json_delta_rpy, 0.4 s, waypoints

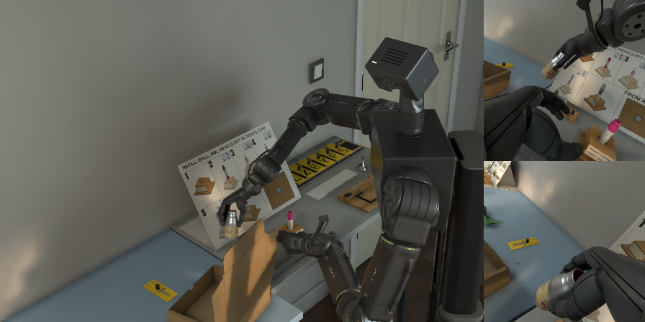R 538 -176 136, 8 38 -92, 99 -16 2, 32, tips 13 17 104, 17 62 105, 3 62 105, -10 56 102, -23 57 92. L 350 -154 106, 0 -88 -47, -100 0 0, 43, tips 12 -12 105, 20 -67 105, 5 -67 105, -8 -34 55, -18 -33 50. Base. Camera 313 1411 1245, 10 -87 -49, -100 -8 -6

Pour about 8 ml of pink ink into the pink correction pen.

{"right": {"position": {"x": -69.7, "y": -30.3, "z": 4.2}, "rotation": {"roll": 11.1, "pitch": -6.0, "yaw": 12.8}, "grip": 0.22, "thumb": {"thumb_x": 2.4, "thumb_y": 25.7, "thumb_z": -8.0}, "index": {"index_x": -0.1, "index_y": -15.2, "index_z": -3.8}, "middle": {"middle_x": 0.5, "middle_y": -9.4, "middle_z": -2.9}, "little": {"little_x": 0.1, "little_y": 0.2, "little_z": 0.0}}, "left": {"grip": 0.54, "thumb": {"thumb_x": 0.1, "thumb_y": 0.3, "thumb_z": 0.0}, "index": {"index_x": 0.0, "index_y": -0.2, "index_z": 0.0}, "middle": {"middle_x": 0.0, "middle_y": -0.1, "middle_z": 0.0}, "ring": {"ring_x": 0.0, "ring_y": -0.1, "ring_z": -0.1}, "little": {"little_x": 0.2, "little_y": 0.0, "little_z": 0.1}}}
